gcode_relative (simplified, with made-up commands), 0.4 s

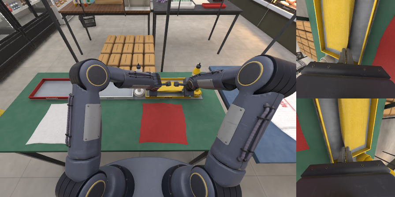R 593 -246 36, 50 1 -87, 87 1 50, 2. L 593 -31 36, 50 0 -87, -87 -1 -50, 2. Base. Head 0 52. Camera 49 -1 647, 61 0 -79, 0 -100 0

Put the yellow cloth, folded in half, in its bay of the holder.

T1 G91 G1 X-10.8 Y-0.4 Z-10.7 A0.0 B0.0 C0.0 S4.3
T2 G91 G1 X-11.1 Y-0.3 Z-11.3 A0.0 B0.0 C0.0 S1.9
